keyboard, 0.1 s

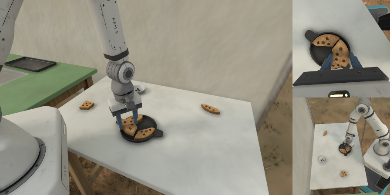R -84 416 442, 1 100 0, -90 1 -44, 51. Base. Camera 469, -2 56 83, 100 3 0

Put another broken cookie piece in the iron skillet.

> x5
